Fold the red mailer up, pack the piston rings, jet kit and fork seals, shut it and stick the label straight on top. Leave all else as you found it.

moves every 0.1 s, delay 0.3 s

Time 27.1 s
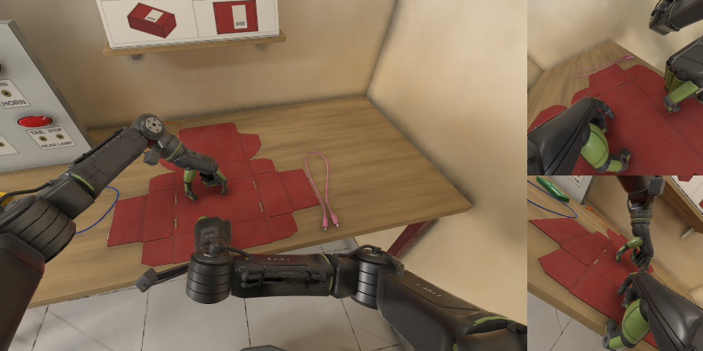C547 R470636324496599516478483596031t515516607i516579609m506544574r490541566l479539560e551613299 L462632362508595471403502477041t517490619i515413622m506456574r490460566l479461560e414580303

R500502506
R500502507
R500502508t500500501
R500502508 Li497489499
R501501502500500500500
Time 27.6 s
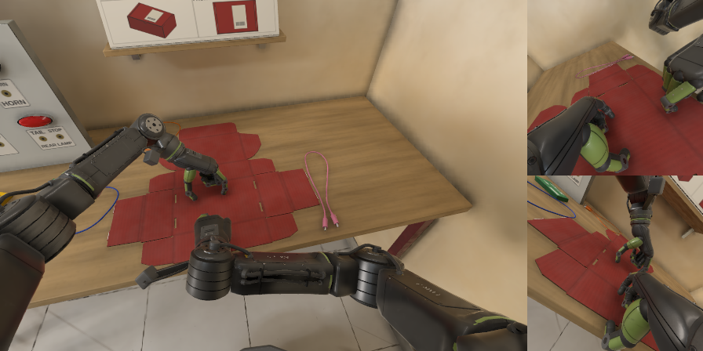C547 R470636325496599517478483596032t516514608i516579609m506544574r490541566l479539560e551612299 L462632362508595471403502477041t517491620i515413622m506456574r490460566l479461560e414580303

Rt500502500
Rt499502500 Li498489499
Rt499502500 Lt495503500i498489499
Rt499502499
hold
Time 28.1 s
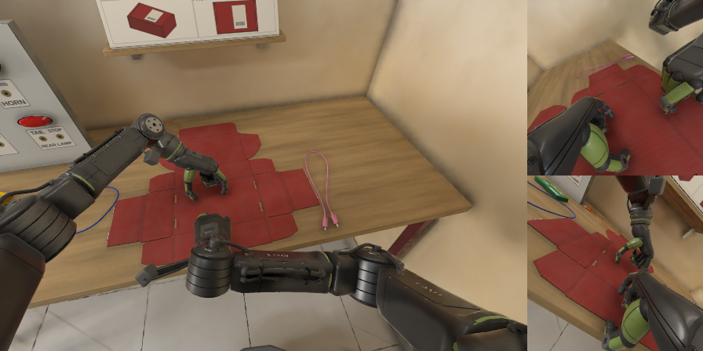C547 R470636326496599516477483596032t516514608i516579609m506544574r490541566l479539560e551612299 L462632362508595471403501477042t518491619i515412622m506456574r490460566l479461560e414580303

R500501505t500502499
R500501506
R500501507 Lt495502501
R500502507t500503499
R500502508 Li498490500
Lt495502501
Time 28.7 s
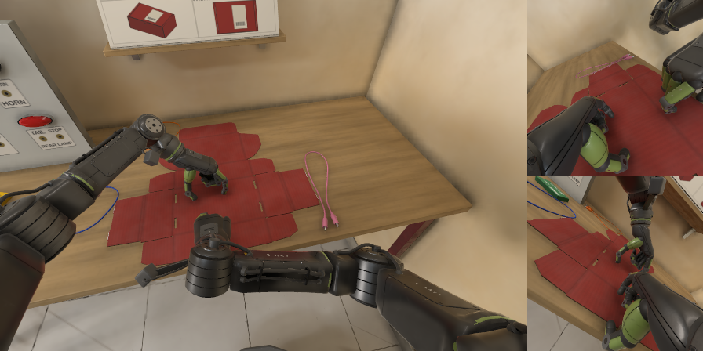C547 R470636326496599516477484596032t515514608i516579609m506544574r490541566l479539560e550612299 L462632362508595472403502477042t517491619i515412621m506456574r490460566l479461560e414580303

Rt500504499
Lt495501501
Rt500505499
Rt501505499 Li498491500
hold
Rt501506499
Rt501506498
R500501508
R500499508t501507498 Li498492501
R500497508
R500495508
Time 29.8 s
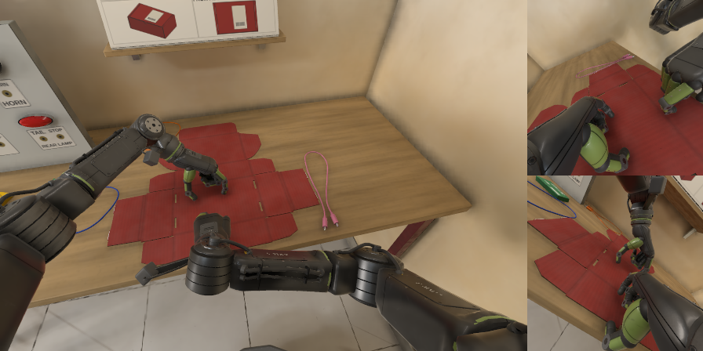C547 R469636326496599515477484596033t515514608i516579609m506544574r490541566l479539560e550612300 L462632362508596472403502477041t517490619i515411622m506456574r490460566l479461560e414580304

R500492508 Lt496500500i499497500
R500490508 Li499498500
R499490508 Lt496500501i500499500
R499490509t499507497 Li500501500
R499489510 Lt494500501i499502500
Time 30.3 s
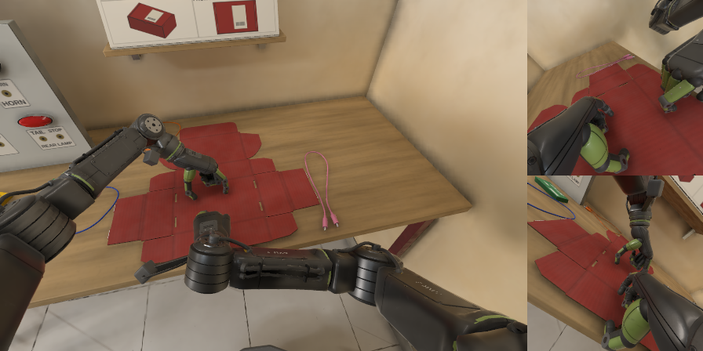C547 R470634327496599516477484596032t517514608i516579609m506544574r490541566l479539560e550612300 L462632362509596472403502477044t516490619i514407622m506456574r490460566l479461560e414580304

R499488511t499507496 Li499503500
R499487513 Li500504500
R498488514 Lt494499501i500505501
R498490514t498507496 Li501506501
R499493513 Li501507501
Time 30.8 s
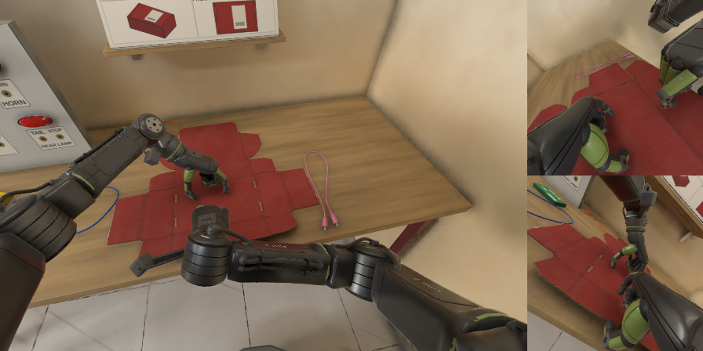C547 R469629328496599516477484596032t517514609i516579609m506544574r490541566l479539560e548610301 L462632362508596472403501477044t516491619i514407622m506456574r490460566l479461560e414580304

Lt495498500i501508501
R500501509 Li501509501
Rt499503499
Li501510501
Rt499502499 Li501511500
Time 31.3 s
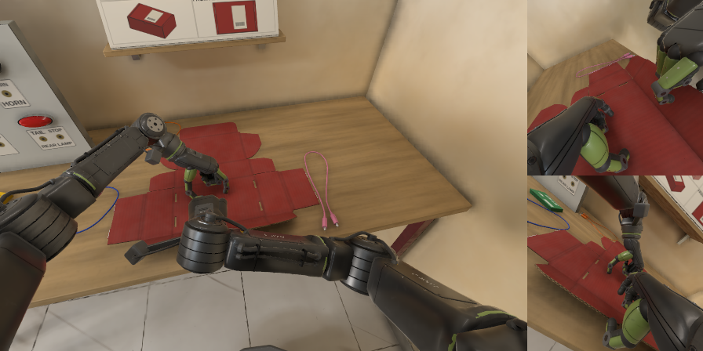C547 R468624330496599516477484596029t516518606i516579609m506544574r490541566l479539560e547608303 L462632362507596472403500477044t516491620i515407622m506456574r490460566l479461560e414580304

R501502507t499501500 Li501512500
R503498504501501500500 Li501513500
R505501499502501500500t499501500
R505513490t500499501e507506495 Li500511501
R504524486t501497501e509509491 Li499511501
R502525492t501497501e508509491 Lt494497500
R500520501e506505494 Lt495497500
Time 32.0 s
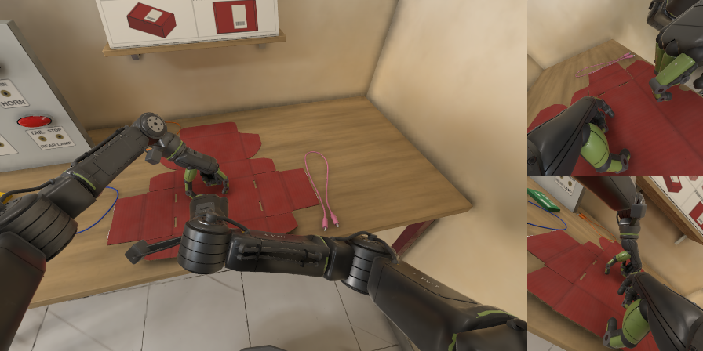C547 R470624330496598517478482596028t515518606i516579609m506544574r490541566l479539560e547609302 L462632362507595471403500477043t518491620i516411621m506456574r490460566l479461560e414580303

R498511512e502500500 Li499511500
R497499517500500500500t500501500i500499500e499496505
R497485515502500501500t500507499i501493498m500500498r500500499l500500498e497493508
R497477514504500502500t501514497i502487496m500500497r500500497l500500497e496491509
R497476515506500502500t502521495i503481493m500500497l501500497e496490510 Li499511500
